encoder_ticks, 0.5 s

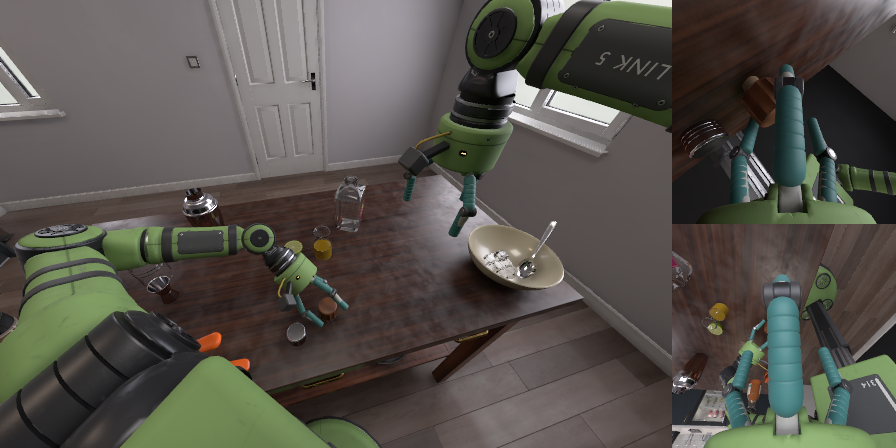R joints 121 2 -96 67 -59 98 -114, 466 42 305, 0 0 -100, 0 -100 0, 102. L joints 6 82 -30 126 117 -47 81, 334 178 52, 5 -77 -64, 89 -26 38, 74. Torso joints 789. Camera 122 43 545, 63 38 -67, 51 -86 0
3430,2074,953,2815,1376,3159,745,102,2121,2976,1710,3481,3376,1509,2970,74,789

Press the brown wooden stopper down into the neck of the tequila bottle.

3430,2074,953,2814,1376,3159,745,102,2116,2984,1709,3486,3376,1524,2975,31,789
